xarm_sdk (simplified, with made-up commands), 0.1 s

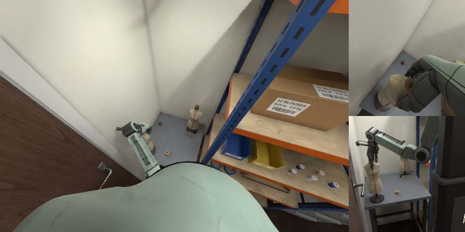R 407 403 297, -13 6 -99, 99 3 -13, 57, tips 19 18 149, 28 94 150, 5 94 150, -17 88 145. Base. Head 21 52. Camera 99 26 1085, 57 22 -79, 36 -93 0
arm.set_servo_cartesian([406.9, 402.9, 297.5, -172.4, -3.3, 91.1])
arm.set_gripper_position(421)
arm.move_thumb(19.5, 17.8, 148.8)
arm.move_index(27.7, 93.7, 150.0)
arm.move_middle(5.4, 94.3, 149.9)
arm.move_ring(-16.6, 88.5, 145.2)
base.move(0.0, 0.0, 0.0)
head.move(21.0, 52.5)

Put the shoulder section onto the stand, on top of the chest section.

arm.set_servo_cartesian([407.0, 403.0, 296.3, -172.3, -3.3, 91.1])
arm.set_gripper_position(435)
arm.move_thumb(19.5, 16.5, 148.8)
arm.move_index(27.6, 94.8, 150.0)
arm.move_middle(5.3, 95.3, 150.0)
arm.move_ring(-16.7, 89.5, 145.2)
base.move(0.1, 0.0, 0.0)
